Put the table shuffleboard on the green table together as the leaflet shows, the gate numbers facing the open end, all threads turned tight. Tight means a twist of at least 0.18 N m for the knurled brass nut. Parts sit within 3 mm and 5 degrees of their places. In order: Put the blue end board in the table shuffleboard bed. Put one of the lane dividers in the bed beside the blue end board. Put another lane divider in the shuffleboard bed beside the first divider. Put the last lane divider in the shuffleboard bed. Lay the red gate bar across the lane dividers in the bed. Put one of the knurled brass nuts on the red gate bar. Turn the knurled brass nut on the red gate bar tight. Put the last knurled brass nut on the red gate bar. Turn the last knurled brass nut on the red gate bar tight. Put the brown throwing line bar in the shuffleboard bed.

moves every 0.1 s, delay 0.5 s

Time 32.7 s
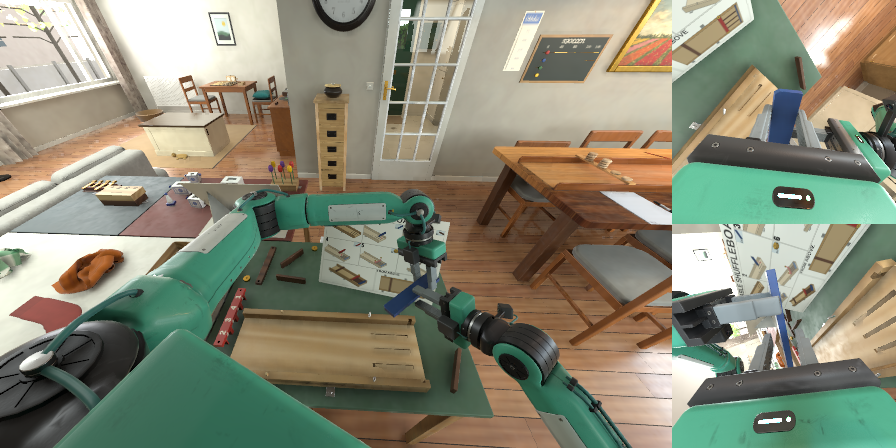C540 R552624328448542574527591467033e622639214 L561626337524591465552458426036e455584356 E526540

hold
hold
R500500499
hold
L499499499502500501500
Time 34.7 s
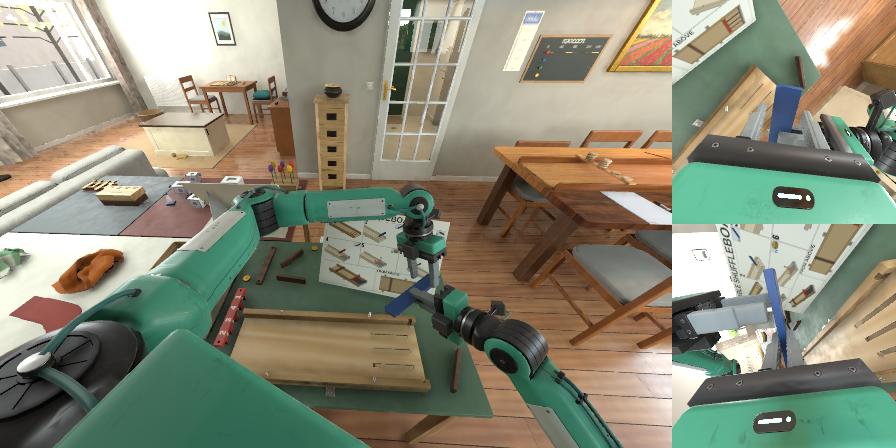C540 R550625330448543574527590467009e620640215 L560620339523591465552458425051e454580357 E526540

hold
hold
hold
hold
hold
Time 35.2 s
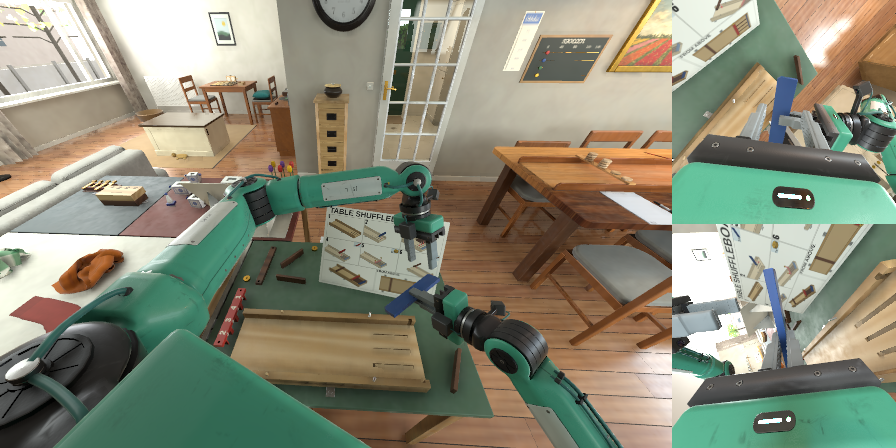C540 R550625330448543574527590467009e620640215 L557610343523591465552458425051e452575358 E526540

L500499498
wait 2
L499499499
hold
L498499499
L493498500
L485498501501500500500
L472497502503500501500
L460496503505500503500
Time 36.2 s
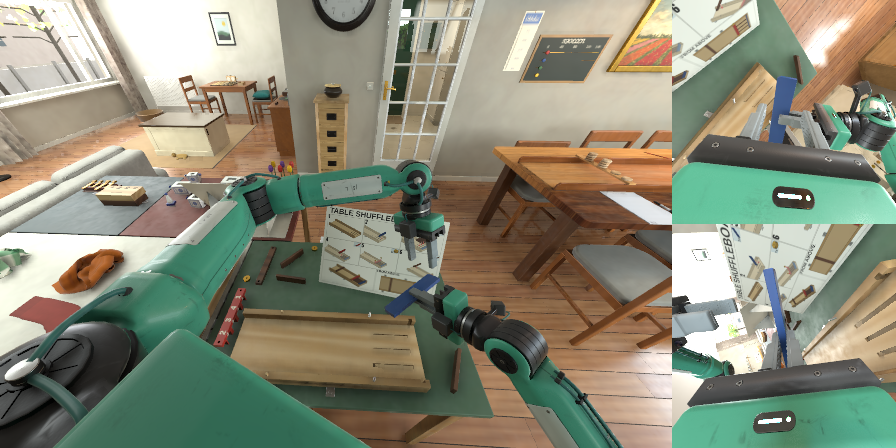C540 R550625330448543574527590467009e620640215 L557610343523591465552458425051e452575358 E526540

L450495505507500505500
L446494505508500506500
L444494506509500507500
L444494506509500507500
L444494506509501507500
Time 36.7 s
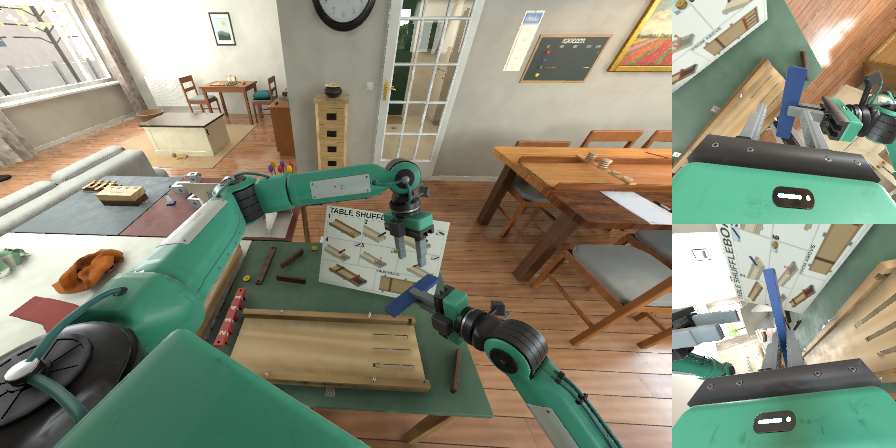C540 R550625330448543574527590467009e620640215 L546609344522593469553462424051e442573358 E526540

L445494506509501507500
L445494506509500507500
L446493506508500506500e458488483
L449493505507500506500
L455494504505500505500
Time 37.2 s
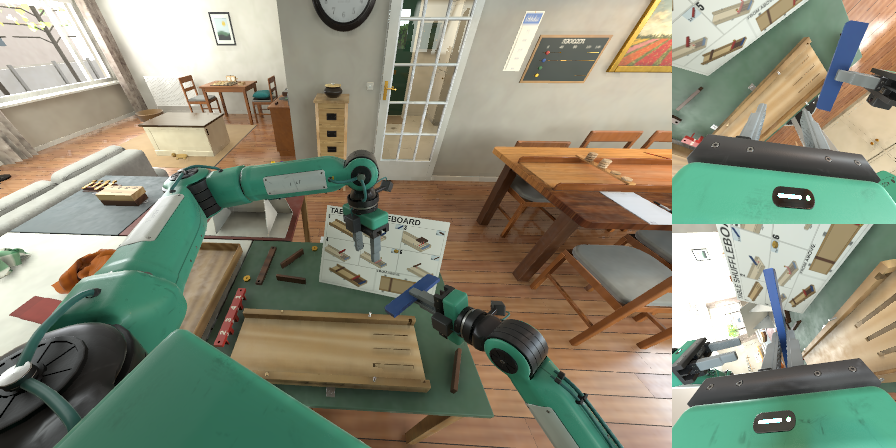C540 R551625330448543574527590467009e620640215 L517607348511598485556482419051e419567355 E526540

L469496503
L481497501501500501500
L492499500
L498499499
hold
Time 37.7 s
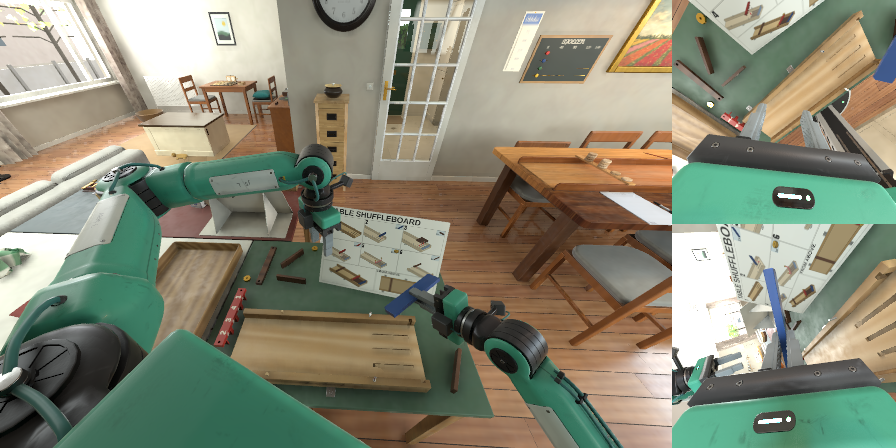C540 R551625330448543574527590467009e621640216 L491604351501600499557498418051e400563347 E526540

hold
hold
hold
hold
L501499498
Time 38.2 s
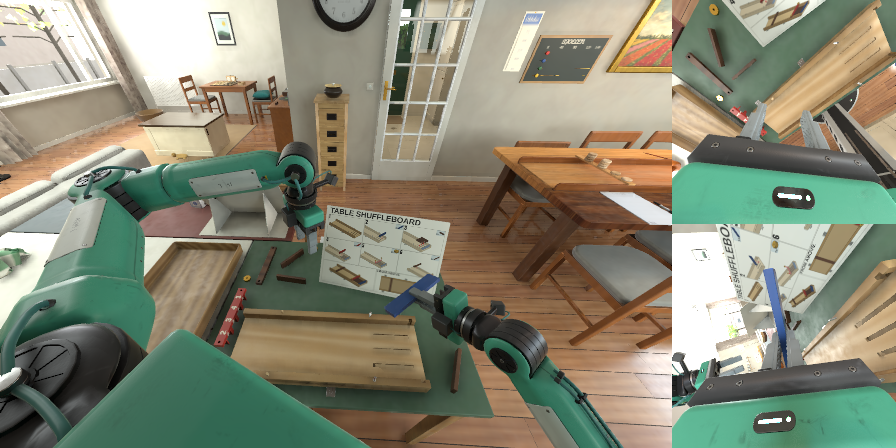C540 R551626330448543574527590467009e621640216 L484603352500600500557500418051e392562342 E526540

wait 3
R500503497498498499500
R501509495495495496500
R503516492490491492500
R505522489486487488500
R506525487484484485500
R506526486483482482500
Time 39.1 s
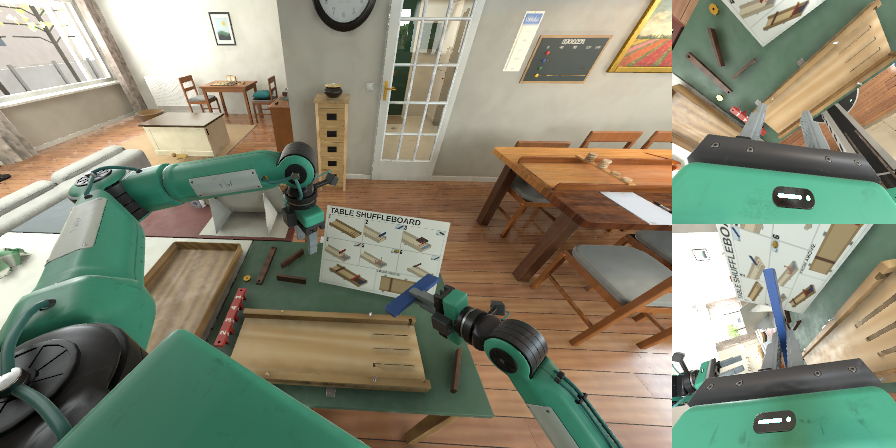C540 R551626330448543574528590467009e621640216 L484603352500600500557500418051e393562342 E526540

R506526485483481480500 L500499499
R507525486484481479500
R508524487486481478500
R509524488488481477500
R509524488490481476500
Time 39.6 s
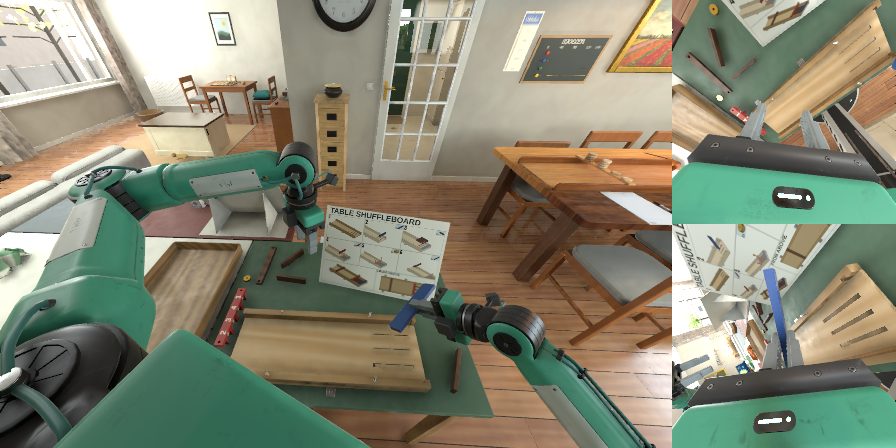C540 R553637326446568549553573457009e630630227 L484603352500600500557500418051e392562342 E526540

R510525489492482475500
R509525492494483478500
R508524494496486481500
R505520496498492489500
R501514498
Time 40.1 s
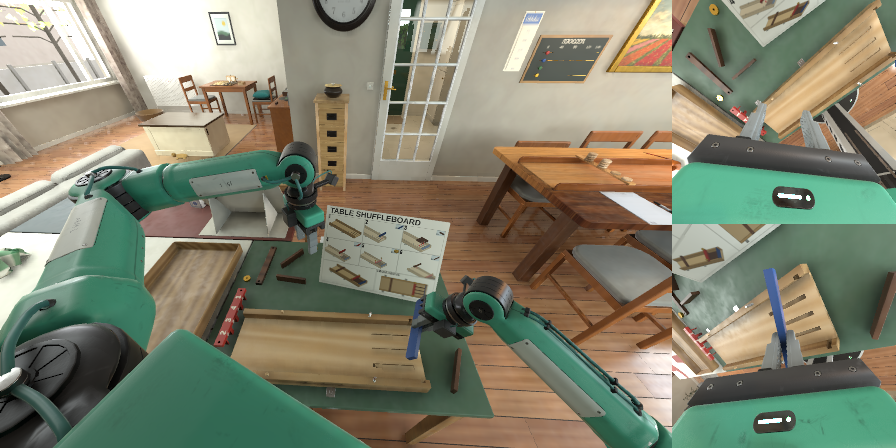C540 R557651319470595512589532469009e631621244 L484603352500600500557500418051e392562342 E526540

R500507499
R500502499501500500500
hold
hold
hold
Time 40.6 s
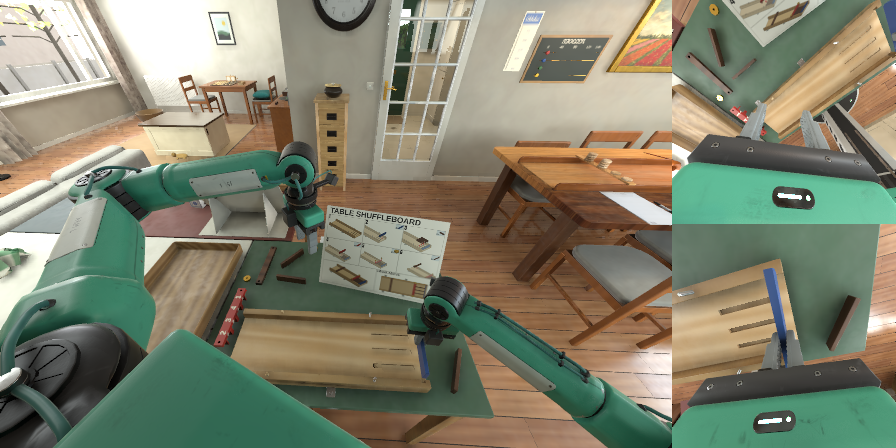C540 R561664316500600500600500490009e628619252 L484603351500600500557500418051e393562342 E526540

hold
hold
R501499498
hold
hold
R501499499
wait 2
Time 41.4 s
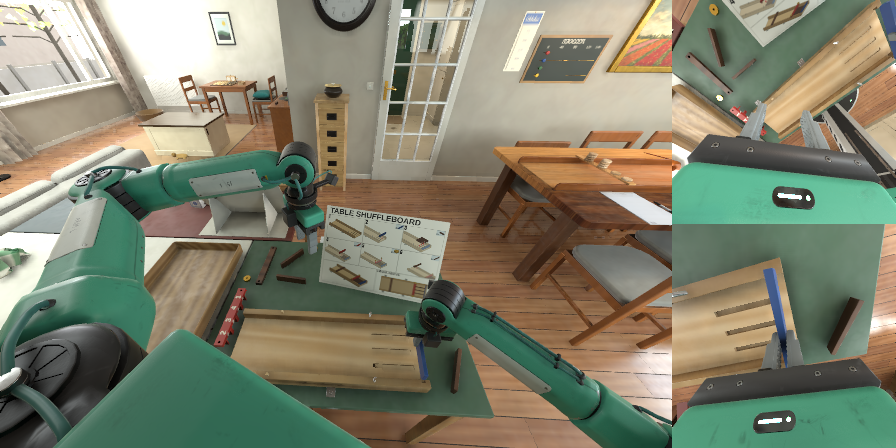C540 R561665316500600500600500490009e627619252 L484603351500600500557500418051e393562342 E526540

R500501499500498500500
R500504499500497500500
R501505499500496500500
R501504499500497500500
R501502499500498500500
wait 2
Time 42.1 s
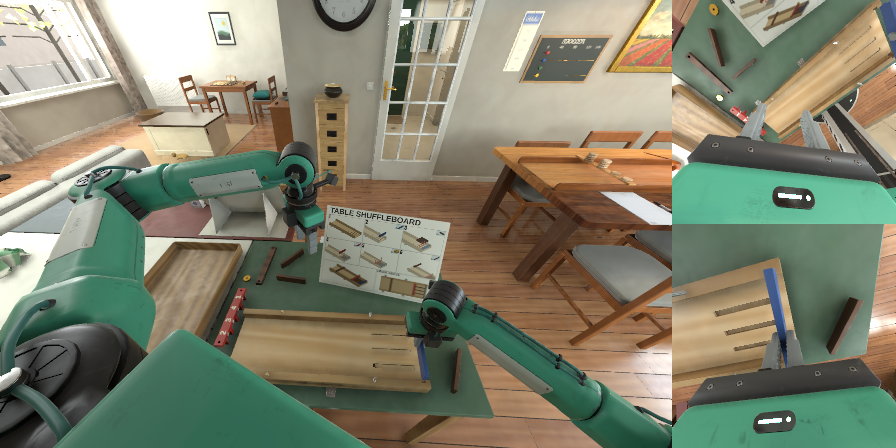C540 R561666316500600500600500491009e628619252 L484603351500600500557500418051e392562342 E526540

hold
hold
R500501499
R499502499500499500500
R499502500
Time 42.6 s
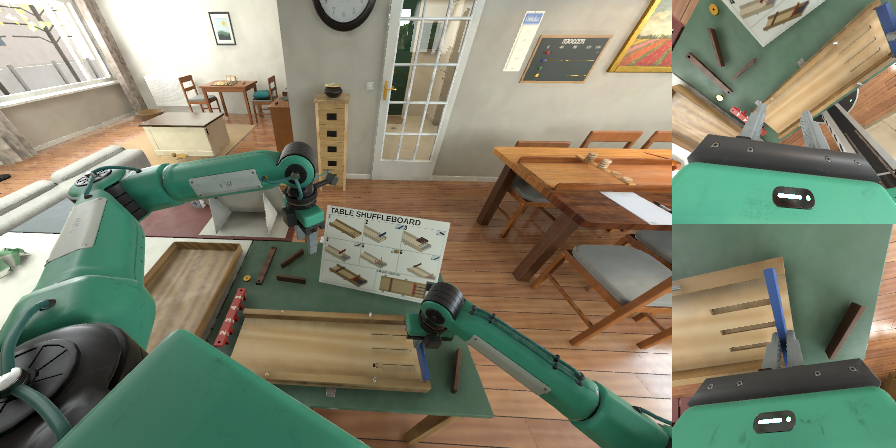C540 R561668316500600500600500496009e628620251 L484603351500600500557500418051e393562342 E526540

R500501500
R500501499
R500501498
hold
R501500498
R501500499
hold
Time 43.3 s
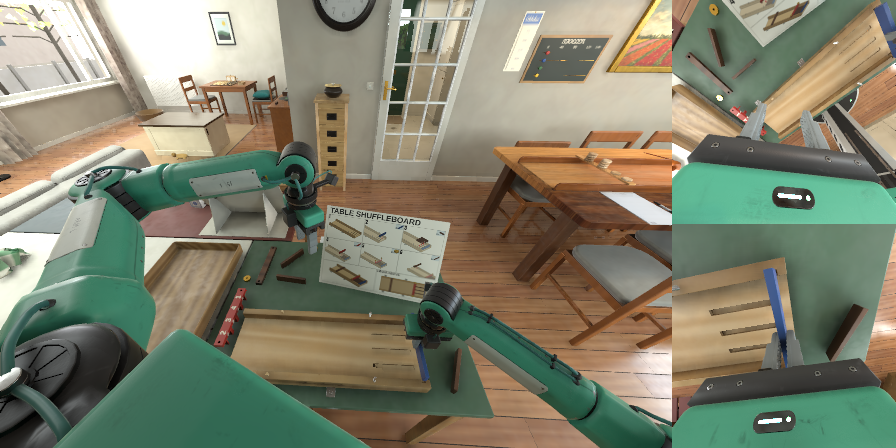C540 R561669316500600500600500497009e627620252 L484603351500600500557500418051e393562342 E526540

R500500500
hold
R500500498
R499501498
R500502498
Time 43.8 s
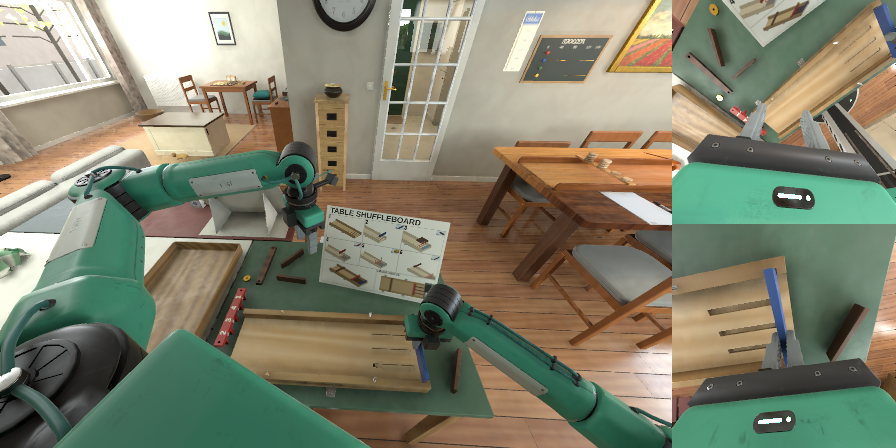C540 R561670316500600500600500497009e627620251 L484603351500600500557500418051e392562342 E526540

R500503499
hold
hold
hold
R500503498
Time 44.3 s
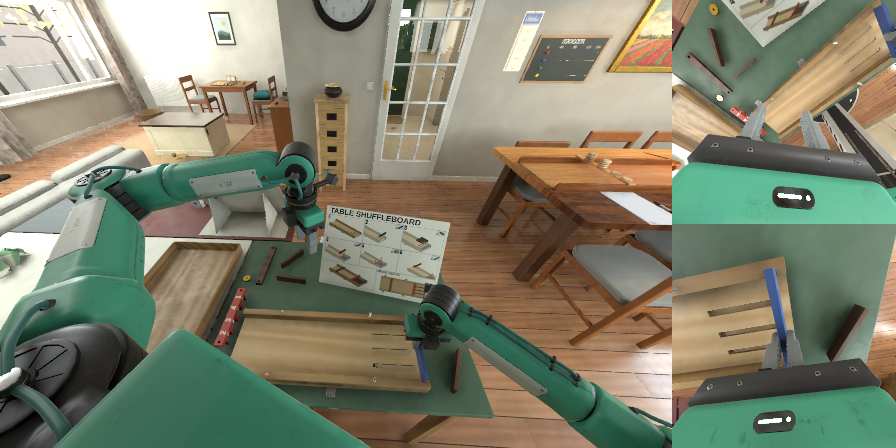C540 R561670316501600500600499496009e627621251 L484603352500600500557500418051e392562342 E526540

R500507498
R500511499
R500512499
R500510499
R500507499
hold
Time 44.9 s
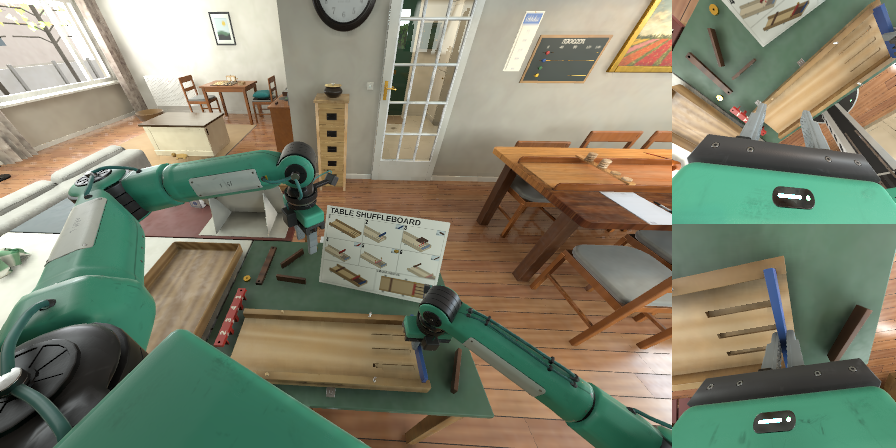C540 R561672316500600500600500497009e627621251 L484603352500600500557500418051e392562342 E526540

hold
hold
R500502498500500500515
hold
hold
